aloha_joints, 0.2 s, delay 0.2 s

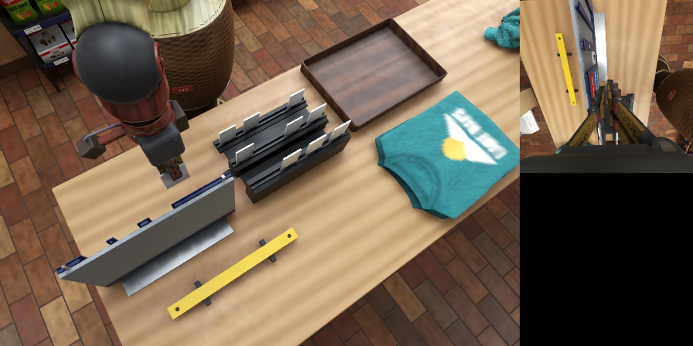R joints 3 10 21 97 1 52 -114, 573 -23 1072, 0 1 -100, -94 -35 0, 3. Torso joints 254. Camera 830 49 1627, -37 13 -92, 21 98 6
[0.048, 0.174, 0.368, 1.698, 0.012, 0.901, -1.984, 0.02, 0.254]

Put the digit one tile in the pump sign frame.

[0.155, 0.306, 0.294, 1.501, 0.004, 1.035, -2.086, 0.00, 0.254]
